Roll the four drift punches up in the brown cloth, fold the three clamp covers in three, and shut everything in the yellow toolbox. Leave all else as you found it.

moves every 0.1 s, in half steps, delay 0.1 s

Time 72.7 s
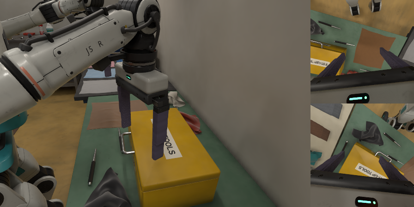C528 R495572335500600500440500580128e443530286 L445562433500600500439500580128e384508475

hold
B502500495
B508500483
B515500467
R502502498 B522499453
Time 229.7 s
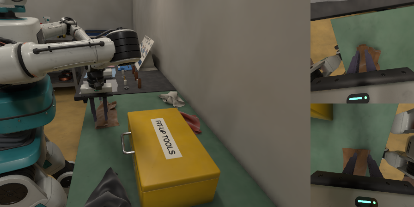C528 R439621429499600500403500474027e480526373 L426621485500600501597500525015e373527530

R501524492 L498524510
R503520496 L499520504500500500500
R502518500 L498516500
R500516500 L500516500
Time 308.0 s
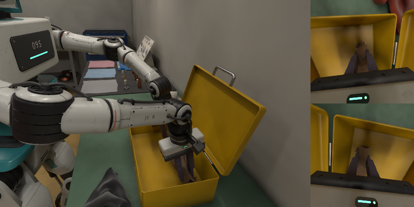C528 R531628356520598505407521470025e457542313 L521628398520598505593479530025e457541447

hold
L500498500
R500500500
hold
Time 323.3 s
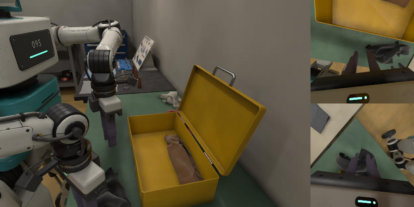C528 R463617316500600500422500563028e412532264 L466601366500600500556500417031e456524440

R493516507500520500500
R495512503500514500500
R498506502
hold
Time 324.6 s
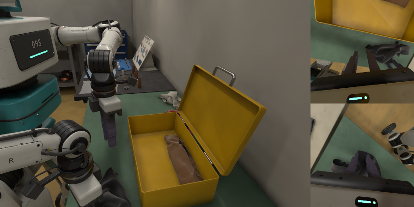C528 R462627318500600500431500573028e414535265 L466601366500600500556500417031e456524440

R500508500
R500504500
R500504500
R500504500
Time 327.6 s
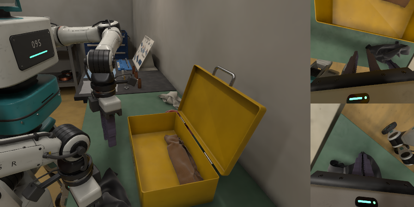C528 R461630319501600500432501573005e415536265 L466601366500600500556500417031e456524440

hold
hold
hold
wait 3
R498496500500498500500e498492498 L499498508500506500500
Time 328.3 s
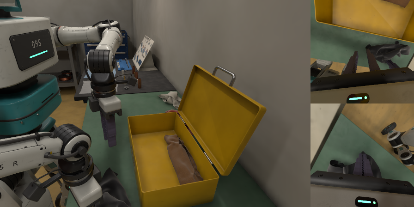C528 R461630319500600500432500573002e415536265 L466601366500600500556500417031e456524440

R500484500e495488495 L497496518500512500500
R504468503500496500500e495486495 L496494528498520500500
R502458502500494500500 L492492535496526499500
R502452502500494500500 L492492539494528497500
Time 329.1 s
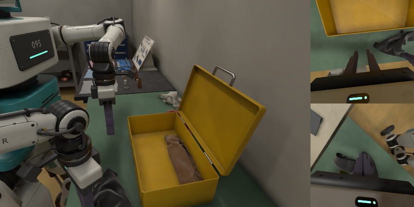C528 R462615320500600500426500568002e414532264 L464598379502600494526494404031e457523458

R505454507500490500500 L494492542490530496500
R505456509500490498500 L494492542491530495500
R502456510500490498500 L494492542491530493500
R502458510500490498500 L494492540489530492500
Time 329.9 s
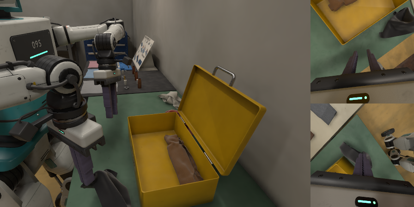C528 R463595324505600501416503555002e414527265 L461594398507597475478477405034e450525490

R501462518501486494500e503480505 L496494538486528488500e454508574
R501460518501486494500 L494494538484526487500
R503458521501484494500 L494496538484526485500
R503458523499484494500 L496498538486526484500
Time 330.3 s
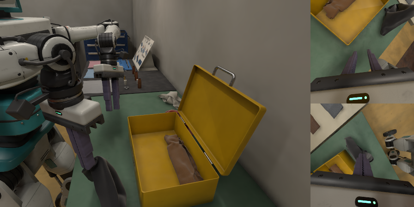C528 R464586328509600502411507546002e414524265 L460593406510592462456469416037e440528506

R503456523499484492500 L496500538486526484500
R504454527499482492500 L496500538487526482500
R503452531499480492500 L494500540487524482500
R504450537500480490500 L494502540487524482500
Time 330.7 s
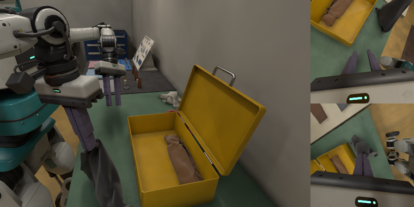C528 R465576333515599503407513533002e417520267 L460593415513585450436468430037e425533520

R503448543500478488500 L494502538487524480503
R503448547498476488500 L494502538487524478500
R503448549498474488500 L494502538487524478500
R502448553498476488500e524462528 L494504538485522477500
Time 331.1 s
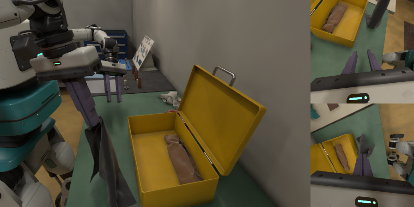C528 R465564343523597505404522517002e422514271 L458593424516577438420474446037e408536529

R501450557496476485500e525456534 L494504536485520477500
R501450561496478487500 L495504534487518478500
R501452561496478487500 L495504532487516478500
R500454565496480487500 L495506532485516477500
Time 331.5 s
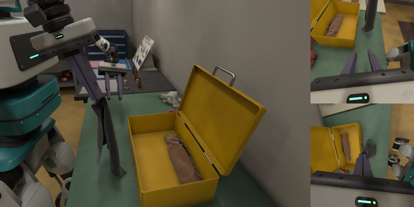C528 R465552355531595507405532498002e428505279 L457594432518567428409483462040e393536533

R497458568498482490500 L493508529485514477500
R495462568498484490500 L496508526487510482500
R496468564497486491500e516460551 L497508522490508484500
R498474552497488493500 L498508516492506487500
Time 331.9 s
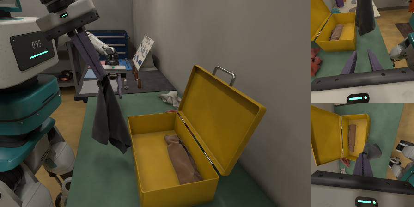C528 R465543370538592509409539484002e435497291 L456595438520555419404494472040e383535534

R496482536499492496500 L498506512493506491500
R497490518
hold
R500500500 L498500498500500500500
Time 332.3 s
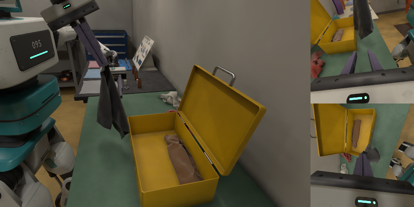C528 R464539379541591510412542478002e436491298 L456596441521550416403500476040e382535534

hold
hold
hold
hold
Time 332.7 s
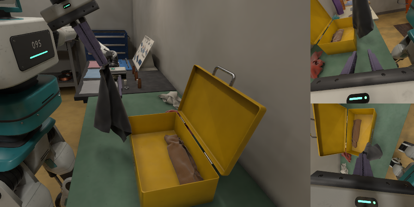C528 R464539379541591510412542478002e436491298 L455596441521550416403500476040e382535534

hold
hold
hold
hold
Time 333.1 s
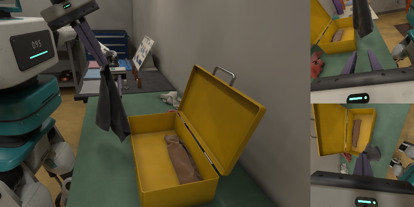C528 R464539379541591510412542478002e436491298 L455596441521550416403500476040e382535534

hold
hold
hold
hold
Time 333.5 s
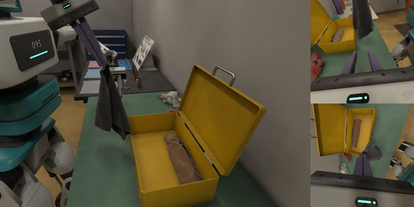C528 R464539379541591510412542478002e436491298 L455596441521550416403500476040e382535534

hold
hold
hold
hold
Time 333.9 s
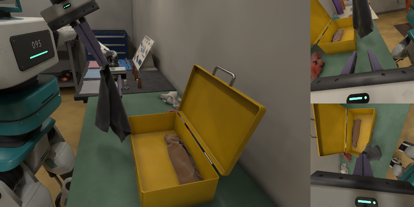C528 R464539379541591510412542478002e436491298 L455596441521550416403500476040e382535534

hold
hold
hold
hold
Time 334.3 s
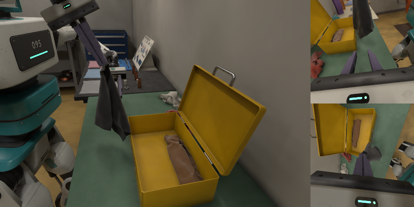C528 R464539379541591510412542478002e436491298 L455596441521550416403500476040e382535534

hold
hold
hold
hold
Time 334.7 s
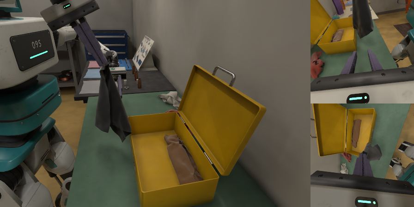C528 R464539379541591510412542478002e436491298 L455596441521550416403500476040e382535534

hold
hold
hold
hold
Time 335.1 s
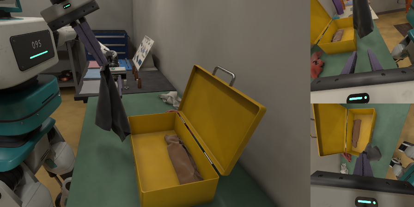C528 R464539379541591510412542478002e436491298 L455596441521550416403500476040e382535534

hold
hold
hold
hold
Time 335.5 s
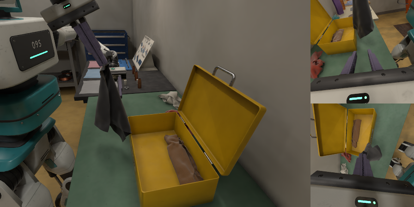C528 R464539379541591510412542478002e436491298 L455596441521550416403500476040e382535534

hold
hold
hold
hold
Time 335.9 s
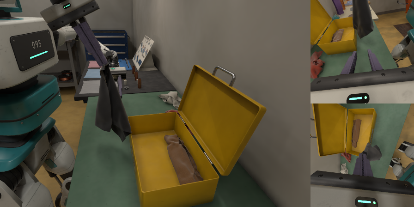C528 R464539379541591510412542478002e436491298 L455596441521550416403500476040e382535534

hold
hold
hold
hold
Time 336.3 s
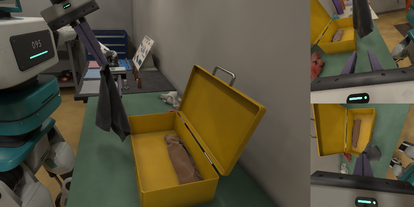C528 R464539379541591510412542478002e436491298 L455596441521550416403500476040e382535534

hold
R500500500502502500500
R500500502502506500500
R500502502504510501500
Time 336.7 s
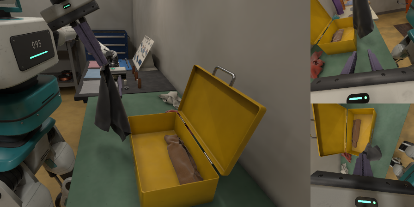C528 R464539379541591511412542480002e436491298 L455596441521550416403500476040e382535534

R500502502506514503500
R498500502507520505500
R497500504509524505500
R497502506511526506500
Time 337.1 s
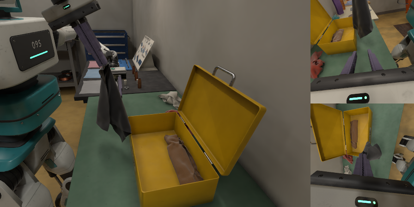C528 R464539379539591509409540494002e437491299 L455596441521550416403500476040e382535534

R497502506513528506500
R497502504513532506500
R497502504511532506500
R499500506511532506500e495488507
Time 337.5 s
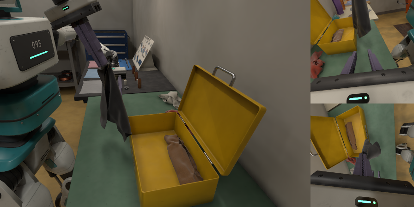C528 R463540380537592509408535519002e437490300 L455596441521550416403500476040e382535534

R499500506511532506500
R497502504511530508500
R497502504513530508500
R497502504511532506500
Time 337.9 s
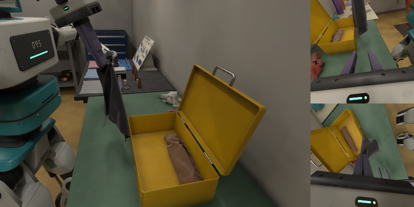C528 R463540381535593509414528543002e436488301 L455596441521550416403500476040e382535534

R497502504511532506500
R497502506511532506500
R497502504511532506500
R497502504509532505500e493488507
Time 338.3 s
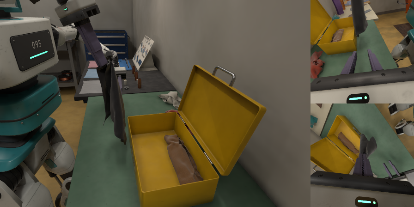C528 R462540382533594508427520565002e436487302 L455596441521550416403500476040e382535534

R499502504509532505500
R499500504509532505500
R499502504511532506500
R497502506509532505500
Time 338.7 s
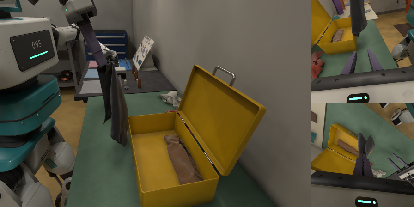C528 R462541383530595507445511583002e435485304 L455596441521550416403500476040e382535534

R497502506509532505500
R499502504509534505500
R499502504509534507500e495490505
R499500504509532505500
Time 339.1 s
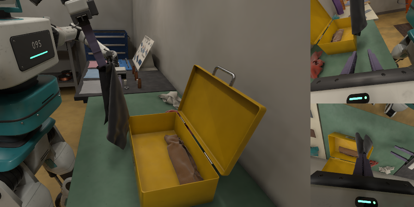C528 R462541384528596507468503595002e435484305 L455596441521550416403500476040e382535534

R499502504509532505500
R497502504507532505500
R499502504507532505500
R499502504507534505500
